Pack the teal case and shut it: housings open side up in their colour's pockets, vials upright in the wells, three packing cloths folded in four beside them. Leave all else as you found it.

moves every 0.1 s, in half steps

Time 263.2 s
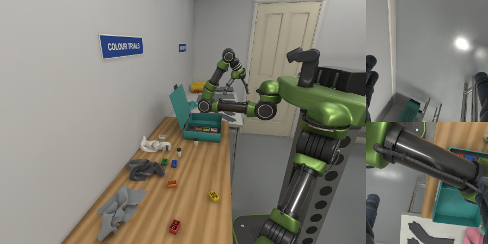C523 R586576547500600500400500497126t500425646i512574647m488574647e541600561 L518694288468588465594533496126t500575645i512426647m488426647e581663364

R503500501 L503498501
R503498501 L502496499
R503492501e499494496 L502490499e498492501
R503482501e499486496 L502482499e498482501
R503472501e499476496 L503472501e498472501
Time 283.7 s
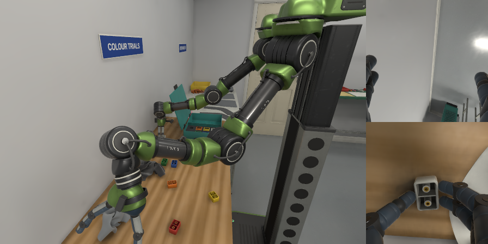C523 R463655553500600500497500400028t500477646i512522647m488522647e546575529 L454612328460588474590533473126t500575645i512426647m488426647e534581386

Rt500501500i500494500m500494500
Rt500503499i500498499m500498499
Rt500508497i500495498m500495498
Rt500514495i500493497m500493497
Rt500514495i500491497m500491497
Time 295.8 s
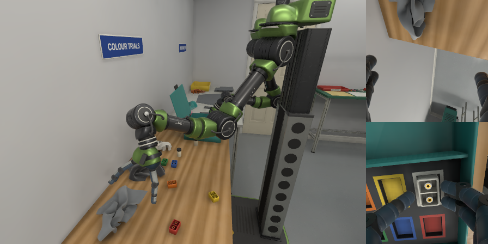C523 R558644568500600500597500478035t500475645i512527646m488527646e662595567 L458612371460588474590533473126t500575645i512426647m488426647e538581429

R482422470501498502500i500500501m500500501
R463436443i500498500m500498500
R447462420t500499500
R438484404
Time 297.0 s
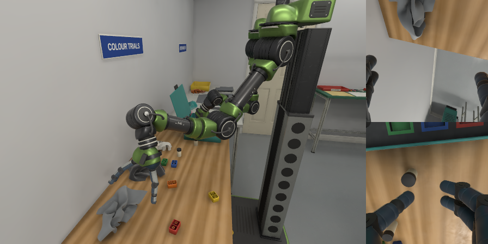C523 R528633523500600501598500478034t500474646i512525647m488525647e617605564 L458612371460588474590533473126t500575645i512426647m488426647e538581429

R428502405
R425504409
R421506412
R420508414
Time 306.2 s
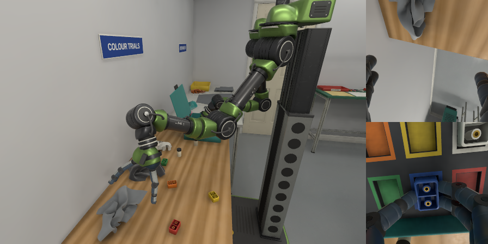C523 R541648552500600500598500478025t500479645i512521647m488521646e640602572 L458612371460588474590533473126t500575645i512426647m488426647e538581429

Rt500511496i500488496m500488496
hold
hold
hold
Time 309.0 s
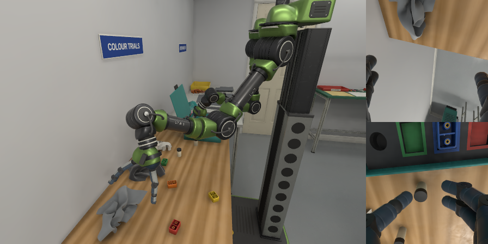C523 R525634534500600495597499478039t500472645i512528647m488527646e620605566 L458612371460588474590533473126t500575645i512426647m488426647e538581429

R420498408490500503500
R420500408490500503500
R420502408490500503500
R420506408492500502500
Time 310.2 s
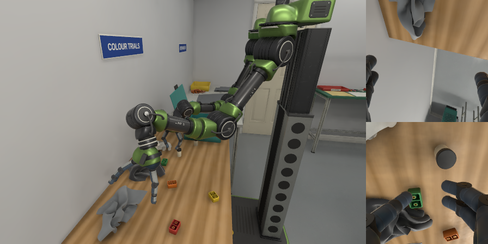C523 R482641487497599484597499478039t500471645i512527647m488527646e576590539 L458612371460588474590533473126t500575645i512426647m488426647e538581429

R428536420
R450546441501500502500
R469548464504500501500
R491536484
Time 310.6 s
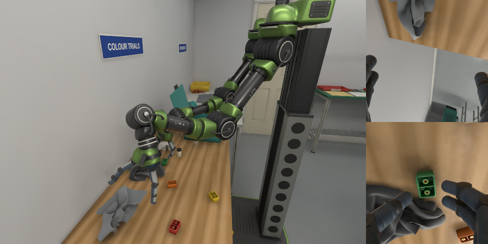C523 R473649477498599486597499478039t500471645i512527647m488527646e564578529 L458612371460588474590533473126t500575645i512426647m488426647e538581429

hold
hold
hold
hold
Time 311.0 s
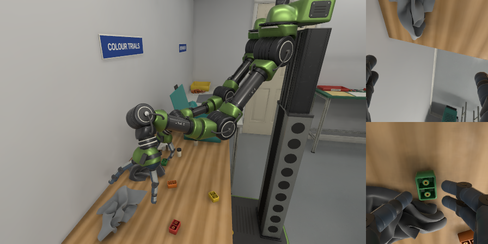C523 R473650477497599486597500478039t500471645i512527647m488527646e562575528 L458611371460588474590533473126t500575645i512426647m488426647e539581429

hold
R503504501502500499500
R503508501
R503516501
R503522501503500501500
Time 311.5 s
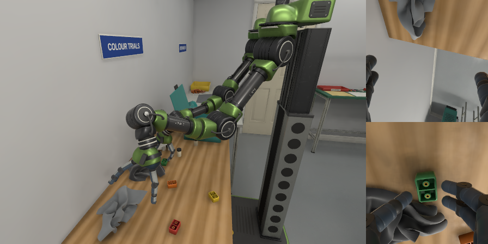C523 R473651477498599487597499478039t500471645i512527647m488527646e561574527 L458612371460588474590533473126t500575645i512426647m488426647e538581429

R503522501
R503516501503500501500
hold
R504502501
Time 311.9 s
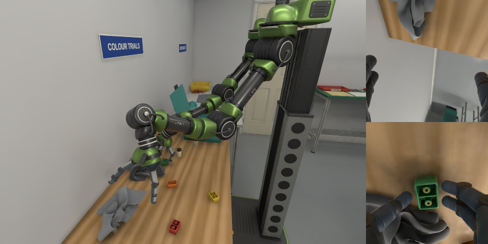C523 R473655477497599488597500478039t500471645i512527647m488527646e560572525 L458612371460588474590533473126t500575645i512426647m488426647e538581429

hold
hold
hold
Rt500504500i500496500m500496500
Ri500495500
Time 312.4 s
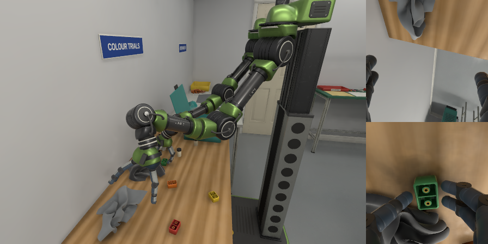C523 R473655476497599488597500478036t500473645i512526647m488526646e560571525 L458612371460588474590533473126t500575645i512426647m488426647e538581429

Rt500505500i500495500m500495500
Rt500505500i500495500m500496500
Rt500505500i500495500m500496500
Rt500505500i500495500m500496500
Rt500502499i500498499m500499499
Rt500507498i500495498m500495499
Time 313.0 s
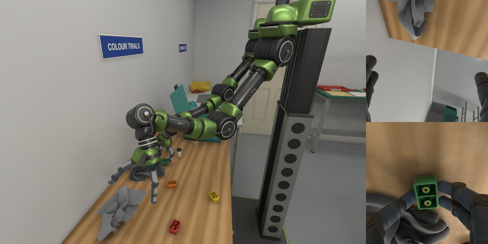C523 R473655476497599488597500478027t500478646i512521647m488522647e560571525 L458612371460588474590533473126t500575645i512426647m488426647e538581429

R503498503t500511495i500491496m500491497
Rt500513495i500490496m500490497
Ri500489497m500490497
hold
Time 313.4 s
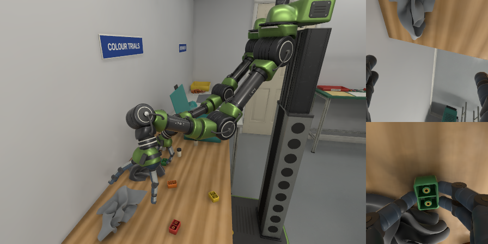C523 R473655476497599488597500478025t500479644i512521646m488521646e560571525 L458612371460588474590533473126t500575645i512426647m488426647e538581429

hold
R506476506498500501500
R507454510494498500500
R517426522490498501500
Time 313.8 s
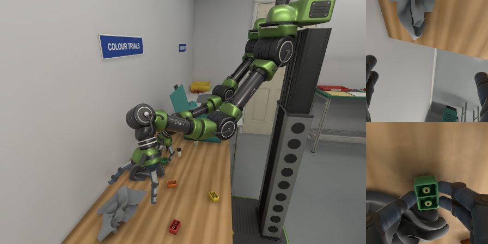C523 R473654477497599488597500478025t500479644i512521647m488521646e562574527 L458612371460588474590533473126t500575645i512426647m488426647e538581429

R531412536488498502500
R552422557
R570444574498500501500
R580464586504500499500
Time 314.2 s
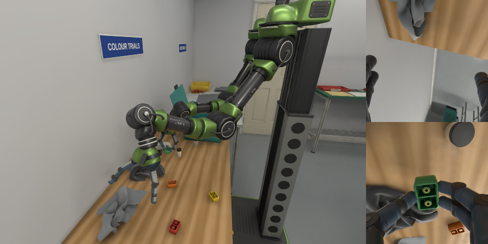C523 R478640483496598482598500479025t500479644i512521647m488521646e573588537 L458612371460588474590533473126t500575645i512426647m488426647e538581429

R583474589506500498500
R584476591506500498500
R584478591505500496500
R584478593505500496500
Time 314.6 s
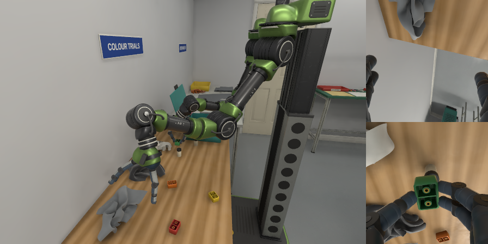C523 R493635500496599485598501478025t500479644i512521647m488521646e587597547 L458612371460588474590533473126t500575645i512426647m488426647e538581429

R582480593505500496500
R579484597506500498500
R574488600
R567492605
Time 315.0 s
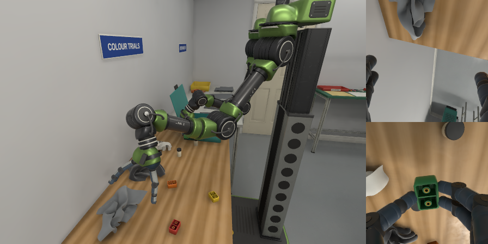C523 R507632516497599487598500478025t500479644i512521647m488521646e600602556 L458612371460588474590533473126t500575645i512426647m488426647e538581429

R560496609
R557498612
R557500612
R557500612
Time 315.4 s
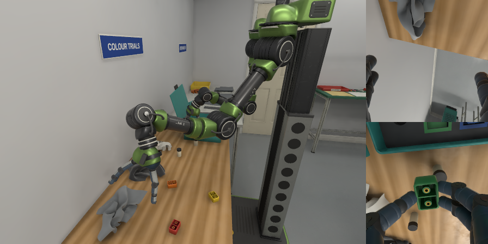C523 R517632535497599487598500478025t500479644i512521647m488521646e613605564 L458612371460588474590533473126t500575645i512426647m488426647e538581429

R555502608
R551518601
R544536587
R529552558
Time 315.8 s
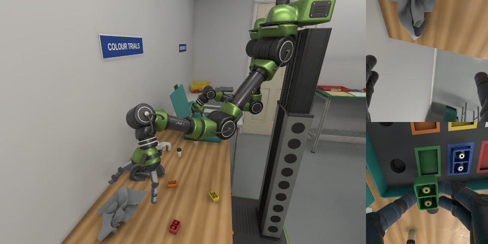C523 R525634552497599487598500478025t500479644i512521647m488521646e626605567 L458612371460588474590533473126t500575645i512426647m488426647e538581429

R515554529
R505540509t500511497m500489497
hold
hold
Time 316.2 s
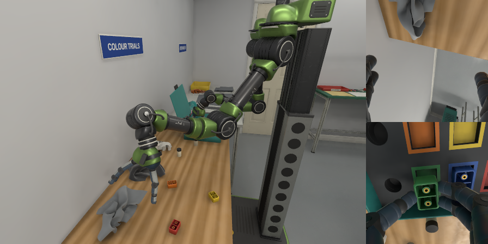C523 R527641555498599488598500478025t500479645i512521647m488521646e630605567 L458612371460588474590533473126t500575645i512426647m488426647e538581429

R503500501
hold
hold
R503502501
R502506499
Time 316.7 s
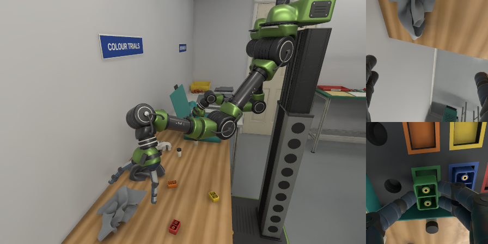C523 R527642555498599488598500478025t500479645i512520647m488521646e630604567 L458612371460588474590533473126t500575645i512426647m488426647e538581429

R502512499
R504518499
R504522501
R504522501
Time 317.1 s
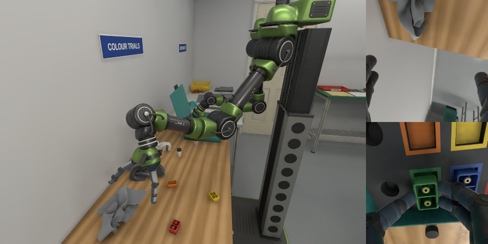C523 R527645555498599488598500478025t500479645i512520647m488521646e630604567 L458612371460588474590533473126t500575645i512426647m488426647e538581429

R503518501
R503512501
R503508501
hold
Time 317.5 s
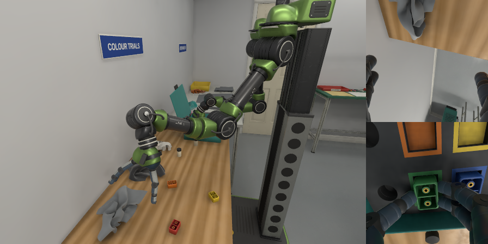C523 R527647555498599488598500478025t500478645i512520646m488521646e631604567 L458612371460588474590533473126t500575645i512426647m488426647e538581429

hold
Rt500509498i500492498m500493498
Rt500503499i500497499m500497499
Rt500499500i500501500m500501500
Rt500498500i500502500m500502500
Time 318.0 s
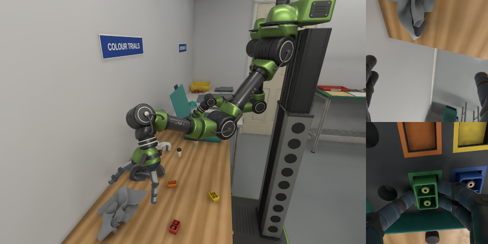C523 R527647555498599488598500478027t500477645i512521646m488522646e631604567 L458612371460588474590533473126t500575645i512426647m488426647e538581429

Rt500497500i500504500m500504500
Rm500503500
hold
Rt500500499i500503501
Rt500501500i500504501
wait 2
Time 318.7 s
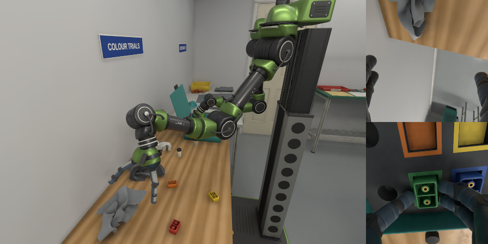C523 R527647555498599488598500478032t500475645i512523646m488525646e631604567 L458612371460588474590533473126t500575645i512426647m488426647e538581429

R503482501t500496500i500509501m500504500 L509502501t500492500i500509500m500509500
R503460503t500495500i500510501 L516508503499502498500t500488500i500512500m500512500
R505434509501504502500i500507501 L525516505499504496500t500488500i500511500m500511500
R509422520503510501500i500501500 L532522507499504496500t500489499i500511499m500511499
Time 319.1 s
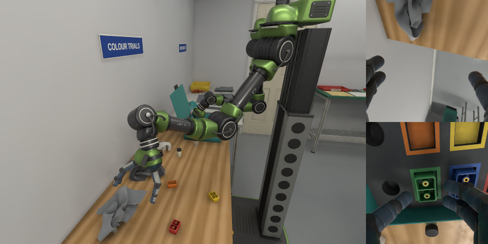C523 R527642555497599488598500478042t500471645i512531647m488528647e630604567 L460613371460588474590532472110t500565646i512437647m488437647e540582429

R517434539504522499500i500498500 L534524508499504496500t500489500i500511500m500511500
R524454555505532496500 L536526507499506496500t500489500i500511500m500511500
R528472567505540496500 L537526509498506494500t500488500i500512500m500512500
R531480572505542496500 L537528509498506494500t500488500i500512500m500512500
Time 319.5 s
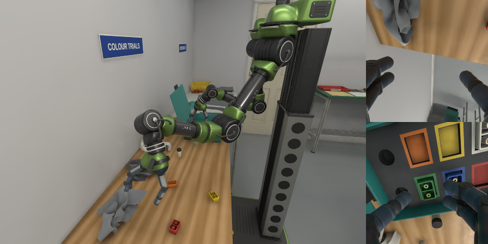C523 R530633563497600491593500463042t500470645i512530647m488529647e631604567 L465618372462589475590530469085t500552646i512449647m488449647e544586431

R532482574507542496500 L537526509498506494500t500489500i500512500m500512500
R532482574507542496500 L536528507t500488500i500512500m500512500
R530482574507542496500 L536526507499504496500t500488500i500512500m500512500
R530482574507544496500 L536528507499506496500t500492500i500507500m500507500
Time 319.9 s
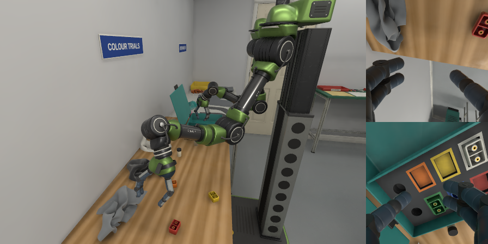C523 R535630574497600494582499443042t500470645i512530647m488529647e632604565 L471622373463590475590527466061t500540646i512462647m488462647e549590433

R530484574507544496500 L536526507496506495500t500492499i500506499m500506499
R530484574507542496500 L536528507498506494500t500497500i500503500m500503500
R531484578505542496500 L536526507498504494500t500492498i500506499m500506499
R531486583505542496500 L536528507499506496500t500483496i500513498m500513498
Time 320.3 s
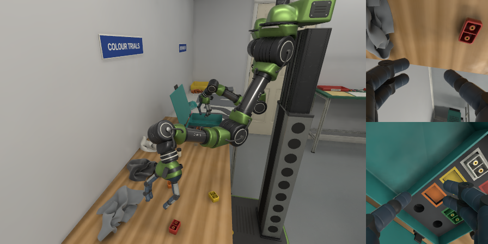C523 R540627589499600499563500422042t500470645i512530647m488529647e631604564 L477628374466591476589524462045t500531645i512469646m488469646e554593436

R530490593503538497500 L536528507499506496500t500497500i500502500m500502500
R528494602503534497500 L534530508498506494500t500504502i500498501m500498501
R528498609501532497500 L532530507500504494500
R526498609502532499500 L529532505503502491500t500506501
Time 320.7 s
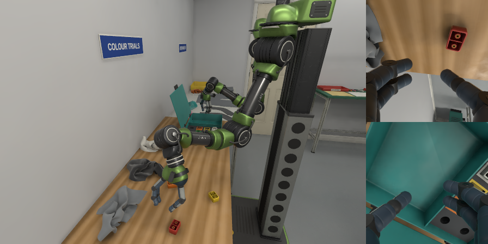C523 R545626605500600500544500410042t500470645i512530647m488529647e627605563 L483633375468592476589521459040t500528646i512472647m488472647e559596438

R526500609502532499500 L529534505505500490500i500499500m500499500
R526500609502532499500 L527536504507500489500
R527500611502530499500 L527536504507500489500
R526500607502530499500 L524534503507500489500
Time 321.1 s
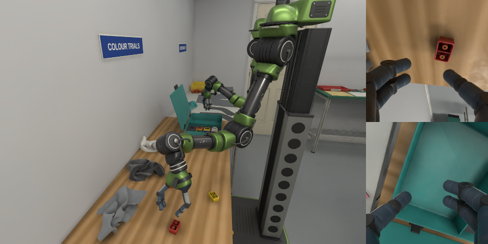C523 R549626624500600500526500404042t500470645i512530647m488529647e621605565 L487640376473594480590517460043t500531646i512471647m488471647e560596438

R521498592502526499500 L520530504507500489500
R517498572502520499500 L516522503506500492500
R511498543502512499500 L509512503
R507500521
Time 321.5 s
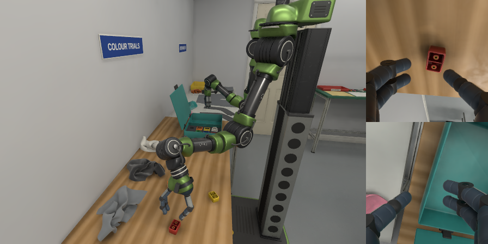C523 R552626636500600500514500401042t500470645i512530647m488529647e615605569 L490644376478596483591514460043t500531646i512471647m488471647e560596437

L504500501
hold
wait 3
R502500499
L504498499
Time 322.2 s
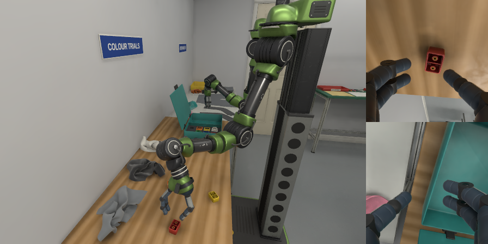C523 R552626638501600501513501401042t500470645i512530647m488529647e615605569 L490644377478596483591513460043t500531646i512471647m488471647e560596438

R502500499 L504496499
R502500499
hold
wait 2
L501506497501500496500
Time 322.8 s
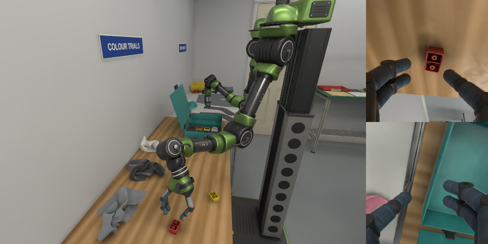C523 R552626638501600501513501401042t500470645i512530647m488529647e615605569 L490644376478596483591514460043t500531646i512471647m488471647e560596437

L502512493501502491500
L503522489502504487500
L501530485503506482500
L501538485505506482500
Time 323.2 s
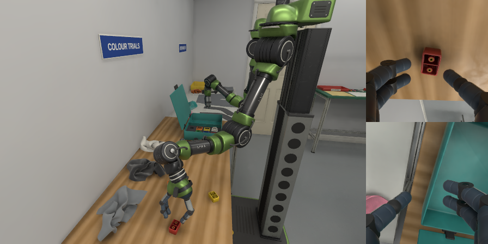C523 R552626638501600501513501401042t500470645i512530647m488529647e615605569 L491648375485598485591508459043t500531646i512471647m488471647e557594436

L501540489508504481500
L501536496510502484500
L501528497509500489500
L502516499
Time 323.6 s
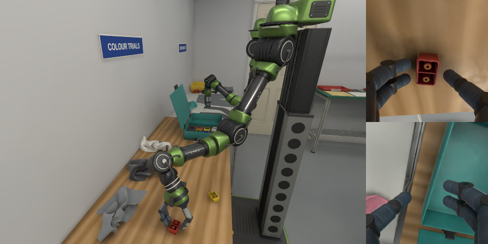C523 R552626638501600501513501401042t500470645i512530647m488529647e615605569 L491654373494599490590501457043t500531646i512471647m488471647e551590432

hold
hold
hold
Lt500496500i500504500m500504500
Lt500495500i500505500m500505500
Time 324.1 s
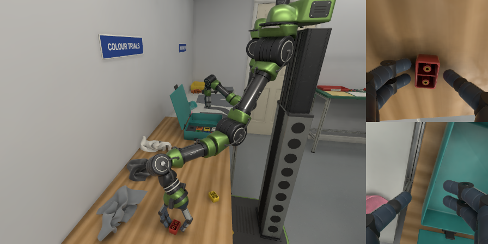C523 R552626638501600501513501401042t500470645i512530647m488529647e615605569 L491655373495599491590500457043t500531646i512471647m488471647e550590431

Lt500495500
Lt500495500i500505500m500505500
Lt500495500i500505500m500505500
Lt500495500i500505500m500505500
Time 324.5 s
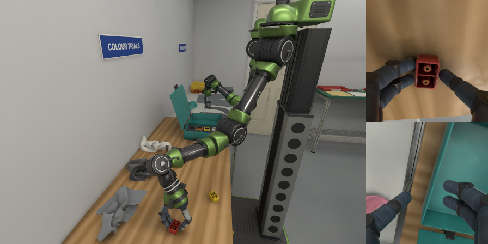C523 R552626638501600501513501401042t500470645i512530647m488529647e615605569 L490655373495599491590500457030t500524646i512477647m488477647e550590431

Lt500495500i500505500m500505500
Lt500499500i500501500m500501500
Lt500494498i500504499m500504499
Lt500489496i500508497m500508497
Lt500486495i500510497m500510497
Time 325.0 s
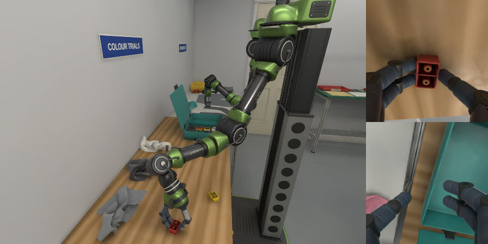C523 R552626638501600501513501401042t500470645i512530647m488529647e615605569 L490655373495599491590500457026t500522645i512479647m488479647e550590431

Lt500488495
Lt500487496i500511497m500511497
hold
Lt500488496
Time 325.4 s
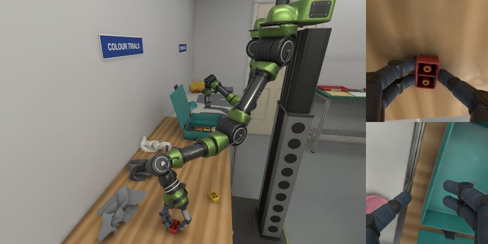C523 R552626638501600501513501401042t500470645i512530647m488529647e615605569 L491655373495599491590500457025t500521645i512479647m488479647e550590431

hold
hold
L503482503495504504500
L504466507490510507500
L506452519490520509500
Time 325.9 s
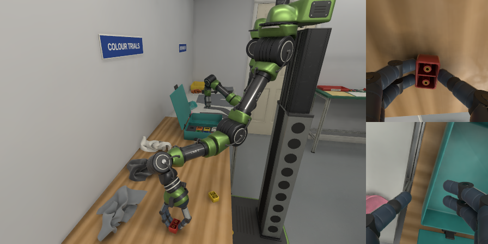C523 R552626638501600501513501401042t500470645i512530647m488529647e615605569 L490654373494599489590501456025t500521645i512479647m488479647e552591433

L510448530494530506500
L511454543499538498500
L514464550504542492500
L513470553507544489500
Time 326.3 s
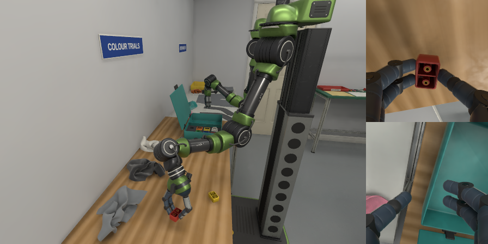C523 R553626638501600501513501401042t500470645i512530647m488529647e615605569 L492645380490599488579501438025t500521645i512479647m488479647e559596439

L513472553508544487500
L513472553510546486500
L515472554510546486500
L514474558509546489500
